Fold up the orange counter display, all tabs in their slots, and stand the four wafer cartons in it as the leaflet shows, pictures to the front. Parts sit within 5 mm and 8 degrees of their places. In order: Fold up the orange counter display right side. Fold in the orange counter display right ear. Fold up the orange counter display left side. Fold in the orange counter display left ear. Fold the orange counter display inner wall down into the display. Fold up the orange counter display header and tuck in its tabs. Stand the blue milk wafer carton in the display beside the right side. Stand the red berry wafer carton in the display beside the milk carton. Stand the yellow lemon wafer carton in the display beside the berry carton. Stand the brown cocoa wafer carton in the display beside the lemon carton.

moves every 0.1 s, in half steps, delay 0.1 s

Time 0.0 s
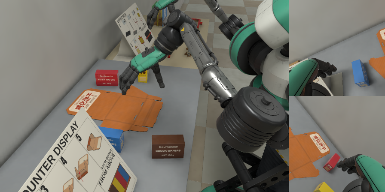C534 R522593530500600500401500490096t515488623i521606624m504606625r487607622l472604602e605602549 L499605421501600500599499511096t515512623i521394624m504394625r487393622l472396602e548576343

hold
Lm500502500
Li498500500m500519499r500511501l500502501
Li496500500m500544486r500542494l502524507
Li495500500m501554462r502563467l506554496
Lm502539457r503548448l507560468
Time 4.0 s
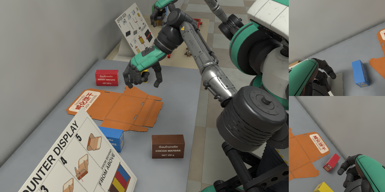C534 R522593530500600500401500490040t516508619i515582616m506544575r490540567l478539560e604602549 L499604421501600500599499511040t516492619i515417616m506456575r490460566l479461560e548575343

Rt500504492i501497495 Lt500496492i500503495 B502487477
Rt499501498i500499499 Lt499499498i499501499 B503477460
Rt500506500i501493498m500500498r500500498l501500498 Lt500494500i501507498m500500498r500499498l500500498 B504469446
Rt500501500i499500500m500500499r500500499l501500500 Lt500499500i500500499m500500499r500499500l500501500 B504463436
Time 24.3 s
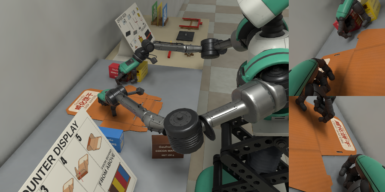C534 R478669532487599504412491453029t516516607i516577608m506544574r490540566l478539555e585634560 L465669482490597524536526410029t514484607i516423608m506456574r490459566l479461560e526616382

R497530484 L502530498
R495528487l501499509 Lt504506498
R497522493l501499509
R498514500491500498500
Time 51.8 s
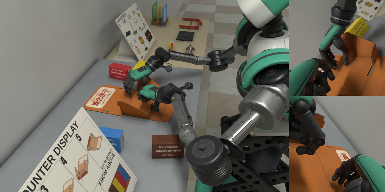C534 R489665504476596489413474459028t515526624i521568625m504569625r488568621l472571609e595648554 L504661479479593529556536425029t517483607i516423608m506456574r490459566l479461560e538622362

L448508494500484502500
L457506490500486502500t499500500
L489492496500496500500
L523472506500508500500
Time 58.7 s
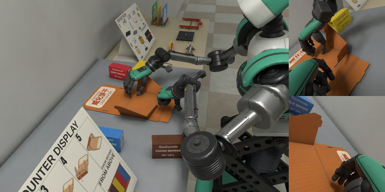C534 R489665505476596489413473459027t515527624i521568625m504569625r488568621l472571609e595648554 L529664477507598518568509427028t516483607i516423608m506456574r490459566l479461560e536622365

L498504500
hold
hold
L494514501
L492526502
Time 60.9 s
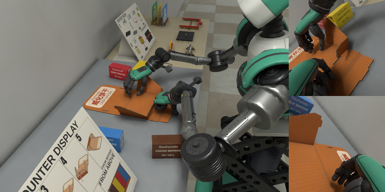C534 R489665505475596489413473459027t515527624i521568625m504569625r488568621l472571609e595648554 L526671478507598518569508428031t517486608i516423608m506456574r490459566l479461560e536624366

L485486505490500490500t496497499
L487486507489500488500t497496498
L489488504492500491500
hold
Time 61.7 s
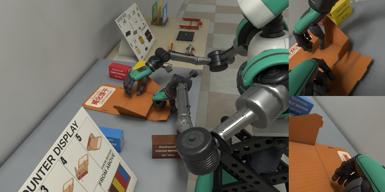C534 R489665504475596489413473459027t515527624i521568625m504569625r488568621l472571609e595648553 L525668478514598511569498427029t516484607i516423608m506456574r490459566l479461560e533622369

L482504501473504477500
L482506503468504470500
L482504503470504469500
L481498506470502471500
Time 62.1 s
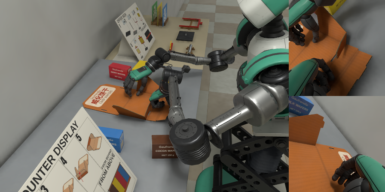C534 R489665504475596489413473459026t515528624i521568625m504569625r488568621l472571609e595648553 L525669477530595493565474428028t516483607i516423607m506456574r490459566l479461560e529620376

L478496504468500472500t498497497
Rt503476502 L474496505468500472500
R500540500 L473494507470500471500i499498501e480480565
L469496508477498478500
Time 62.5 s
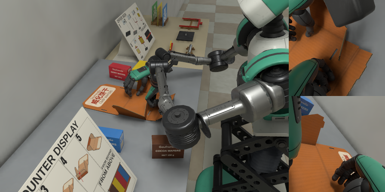C534 R489665504475596489413473459025t515528624i521568625m504569625r488568621l472571609e595648553 L523666477547584474557449436028t516484608i517425607m506456574r490459566l479461560e524618388

Rt503475502 L467496508485498487500t498497496i499496502
L465496509i499496502
Rt504474502 L467496510i499497501
L475500509498500498500i500500499
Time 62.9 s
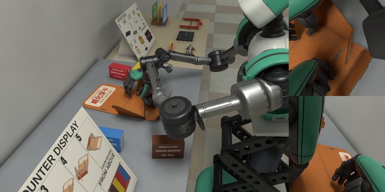C534 R489665504475596489413473459026t514528624i521568625m504569625r488568621l472571609e595648553 L519664478553578467553439441030t517484607i516421609m506456574r490459566l479461560e522615395

Rt505474501 Lt496497496i500501499
Li500502499
L491502504i500501500
Lt498499497
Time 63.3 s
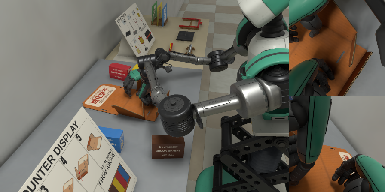C534 R489666505475596489413473459026t515527623i521568625m504569625r488568621l472571609e595648553 L518664479553578467553439441027t515481606i516422608m506456574r490459566l479461560e522615397

Lt498500498
hold
Lt499501498
L486498503502496500500t499501498
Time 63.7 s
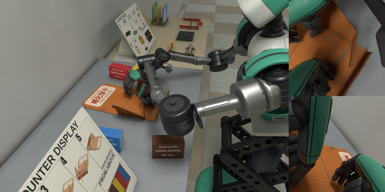C534 R489666505475596489413473459027t515527623i521568625m504569625r488568621l472571609e595648553 L518664479553578467553439441027t515482606i516423608m506456574r490459566l479461560e522615397

L478492504504490499500t499501498
L473486505508488500500t499501498
Rt504475503 L471484508509488502500l499500500
L469486508509488504500t498501498
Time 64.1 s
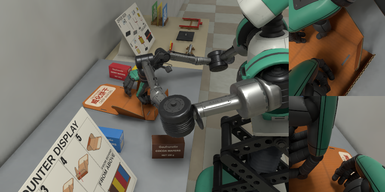C534 R489666505475596489413473459026t515527623i521568625m504569625r488568621l472571609e595648553 L515662480555579473557441442028t516482606i516423608m506456574r490459566l479461560e522614396

L467486508511488504500
L465488509513488506500t498501498
L465492509514490510500t499501498l501500500
L465496509517492513500
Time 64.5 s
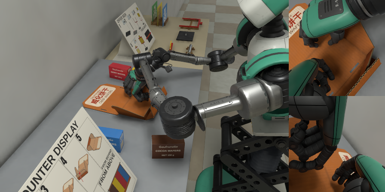C534 R489665505475596489413473459026t515527624i521568625m504569625r488568621l472571609e595648553 L510660482553583484564449443029t516483607i516423608m506456574r490459566l478461560e522614394

L465498507517490515500
Rt504475501 L467502506519490515500
L469506508519492515500
L473512507517496515500
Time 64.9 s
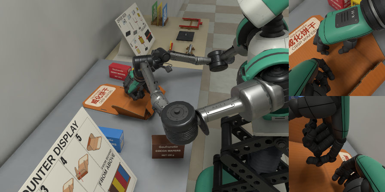C534 R489665505475596489413473459026t515527624i521568625m504569625r488568621l472571609e595648553 L504659484544590499572463442029t517484607i516423608m506456574r490459566l479461560e523615389

L478514504513498516500
L492506500t497501498
L506496497500500500500
L519492492495500493500
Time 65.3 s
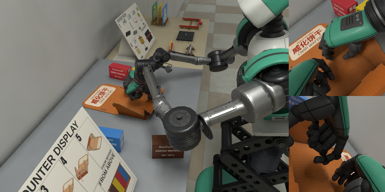C534 R489665505475596489413473459026t515527623i521568625m504569625r488568621l472571609e595648553 L502660485537593506576474440029t516483607i516423608m506456574r490459566l479461560e525617385

L524492489494500491500e497488494
L507498495497500496500
L482502503502500502500
Rt503474502 L469508508505500507500t499501498
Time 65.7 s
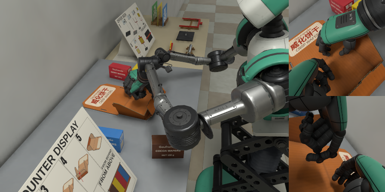C534 R489666505475596489413473459026t515527623i521568625m504569625r488568621l472571609e595648553 L505658483540592504575470441029t515484607i516423608m506456574r490459566l479461560e524615384

L469512508508500511500
L475516507510500510500
L479518506512500508500
L484520503511500506500
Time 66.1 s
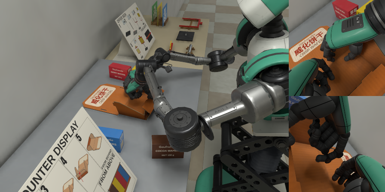C534 R489665505475596489413473459026t515527623i521568625m504569625r488568621l472571609e595648553 L501659485534594510577478440029t516484607i516423608m506456574r490459566l479461560e525616384

L488522502509500506500
L492520500509500504500
L494518499509498502500
L494516499508498500500
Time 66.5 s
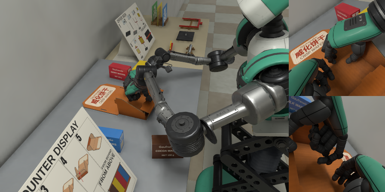C534 R489665505475596489413473459026t515527623i521568625m504569625r488568621l472571609e595648553 L499662486530594516578485439028t516483606i516423608m506456574r490459566l479461560e526619381

Rt503475502 L496514499506500501500
L496512501506502501500t499502499
L496512501506502501500
L496514501506502501500
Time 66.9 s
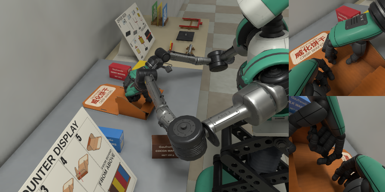C534 R489665505475596489413473459026t515527623i521568625m504569625r488568621l472571609e595648553 L499662486530593521578489438028t516483606i516423608m506456574r490459566l479461560e528620379

L498516500504502501500
L498516500502502502500
Rt503476502 L498518500502504500500
L498520500
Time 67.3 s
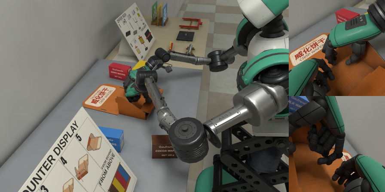C534 R489665505475596489413473459026t515527623i521568625m504569625r488568621l472571609e595648553 L499662486529593523577492437028t516483606i516423608m506456574r490459566l479461560e528621378

L498522498502504498500
L496522491501520496500t498503500
L494520481501542496500
L493518473502556498500
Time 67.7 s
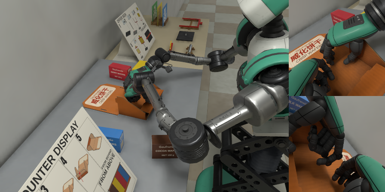C534 R489666505475596489413473459026t515528623i521568625m504569625r488568621l472571609e595648553 L499663485533592521570491429027t519481606i516423608m506456574r490459566l479461560e529621377

Rt503476503 L494516471504560497500t494505500
L496516478504542497500t493505500
L496516489502518498500t492506499
L495518495
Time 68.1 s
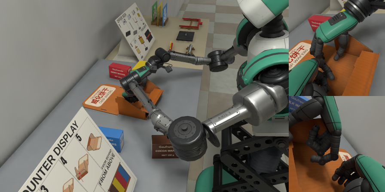C534 R489665505475596489413473459025t515528624i521568625m504569625r488568621l472571609e595648553 L499662481540591511542492410027t519482607i516423608m506456574r490459566l479461560e528621379

Lt492506499
R502536498t503475502
R502512498 Lt492506499
R504480497499502496500t503474501
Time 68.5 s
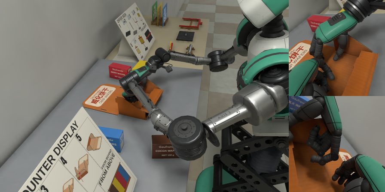C534 R489665505475596489413473459025t515529624i521568625m504569625r488568621l472571609e595648553 L499662481540591510542492410028t517483607i516423608m506456574r490459566l479461560e528621380

R518452497496512491500 Lt492506498
R532434498491526483500t499495500
R548438495490538478500t498515500 Lt492504498
R559450491488544478500t498519499
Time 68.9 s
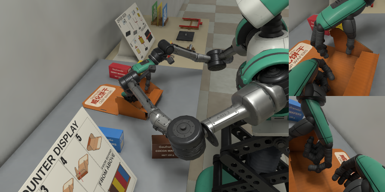C534 R494655504482598487407479471047t517506626i521568626m504569625r488568621l472571609e593647554 L499662481540591510542491410030t516485607i516423608m506456574r490459566l479461560e528621380

R571478476490546490500t499515499 Lt493503498
R582504460494548503500e547530489
R583516454496544513500e554534484
R572518460499538515500 Lt493502498
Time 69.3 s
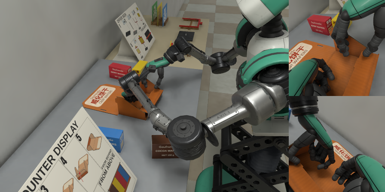C534 R510651498481597487402481505029t515524625i521568626m504569625r488568621l472571609e598651553 L499662481540591510542491410030t516485607i516423608m506456574r490459566l479461560e528621380

R544526473499524516500
R516532489501510518500
R504534497503502514500 Lt494502498
R500530498502500510500
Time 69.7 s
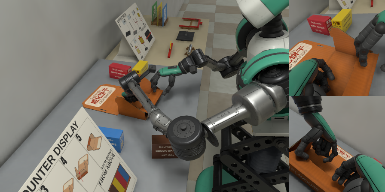C534 R518656494466594490407469519029t515525625i521568626m504569625r488568621l472571609e609656550 L499662481540591510542491410030t515484607i516423608m506456574r490459566l479461560e528621380

R496522499
R494516501 Lt494502498
Rm500500501
hold
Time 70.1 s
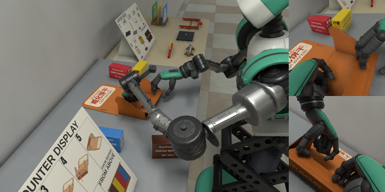C534 R517659494463592491408465518029t515525625i521568626m504568624r488568621l472571609e613656551 L499662481540591510542491410029t515484607i516423608m506456574r490459566l479461560e528621379

hold
R494510499t500503499i500497500m500498501r500498500l500497500 L480494512510506520500t495502498
R491510498t500508498i500496499m500500501 L463476532522510541500
Rt501515496i500493498m500499500 L452488548530512551500e504510499
Rt502520494i499490497m500499500 L455514549531512553500t503500500e509522504
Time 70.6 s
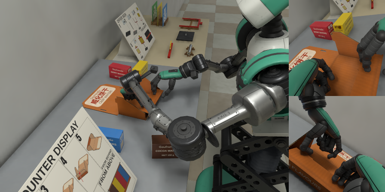C534 R517659494462592491408464519022t515528624i521566625m504565623r488567621l472569609e613656551 L495660484528595515540503408029t511484607i516423608m506456574r490459566l479461560e528621379

Rt501512497i500495499m500500501r500496500l500496500 L472540532521508537500t505500500
R498512500500500498500t499503499i500500501m500500501r500496500l500497500 L488548512
Rt499503499i500502501r500495500l500497500 L496550501
Rt499500500i500503501m500500501 L498542500t501500500
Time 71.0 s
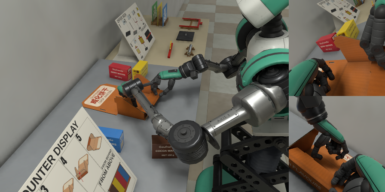C534 R517659494462592492408464518010t517538622i521559624m504566624r488568622l472566609e613656551 L488666491505596528531526408029t515484607i516423608m506456574r490459566l479461560e530626380

R494512501t499498501i500503500m500501501 L498532500
R492510502t499496501i500503500m500502501 L500532502
R489510504t499495501i500503500 L500534502
R485512505t499495501
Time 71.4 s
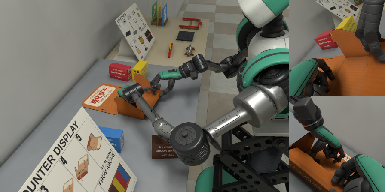C534 R517658494462592492409464518014t516536623i521562624m504566624r488566622l472565609e612656551 L488669491504596529531526409028t516482606i516423608m506456574r490459566l479461560e530627381

R483512507t499498501i500501501r500497500l500499500 Lt500502501
R483512507t499503500i500498500m500499500 Lt500503501
R481514508t499508498i500496499m500497499
R480516510499500494500t499508498
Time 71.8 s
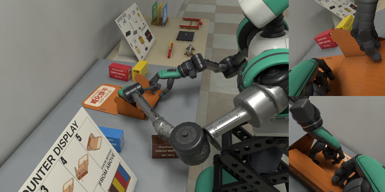C534 R515658494462592491408464518020t517531624i521564625m504567625r488561621l472564609e611656550 L488670491504596528531525408027t516482606i516423608m506456574r490459566l479461560e530627381

R479518508497500482500t499505499i500499500m500499500 Lt500504502
R479520508494502469500t499502500i500501501m500501501
R481522506493502463500t499498501i500502501
R485524505492500459500t498497501m500501500
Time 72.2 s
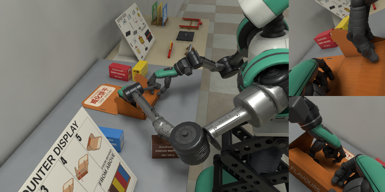C534 R513658495472595489405475519013t517536622i521562624m504565625r488564622l472564609e606655549 L488669491504596528531525408028t516483606i516423608m506456574r490459566l479461560e530627381

R486528503492498459500t498496501i500502500 Lt500504502
R488530502494500458500t498495502m500501501
R490532502494500458500 Lt500504501
R494534501492500459500t499497501m500501501r500503500l501505500e460490485
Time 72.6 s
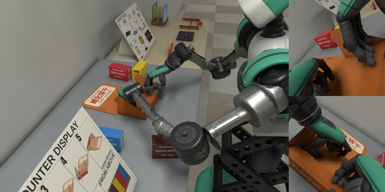C534 R512659495498599484402501520014t517535622i521564625m504565624r488563622l472564609e594654545 L488669491504596528531525408028t516483607i516423608m506456574r490459566l479461560e530627381

R498534500494500471500t499498501i500499500e480494492
Lt500505502
Rt499501501i500498500m500501502l500501500 Lt500505501
Rt499503500i500497500
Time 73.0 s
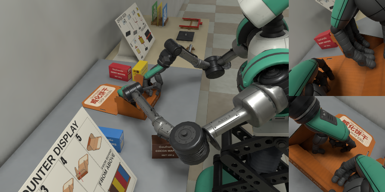C534 R512659495514597480404518520015t517535622i521564625m504565623r488566622l473568609e588652543 L488669491504596528531525408029t516483607i516423608m506456574r490459566l479461560e530627381

R502528500501498494500t499502500i500497499
R502518500499498486500t499498500i500500499m500502501r500502500l500502500
R504506499496498478500t498491502i500505500m500505502r500505500l500505500
R506502499496500480500t498486502i500508501m500506502r500506500l500506500
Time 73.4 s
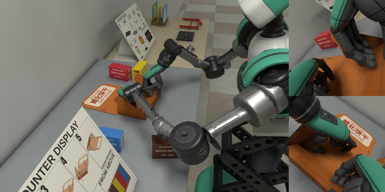C534 R512659495517597481404521519014t517536622i521564625m504566623r488567622l473569609e587651542 L488669491504596528531525408029t516483607i516423608m506456574r490459566l479461560e530627381

R508504498497500486500i500507501m500506502
R506508499499500494500i500504500m499504502 Lt499504501
R504512499500500500500t500497500m499503502
R506518499502498508500 Lt499504501
